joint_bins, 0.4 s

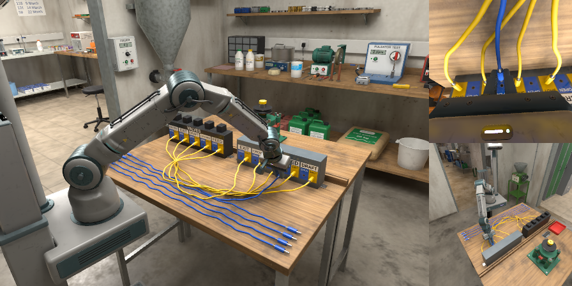R joints 38 51 15 84 18 25 -54, 691 -266 53, 48 8 -87, -15 99 1, 12. Torso joints 492. Base. Camera -186 -860 664, 61 68 -41, 73 -68 -4

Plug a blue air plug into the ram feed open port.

120 130 121 120 127 134 136 1 128 128 128 128
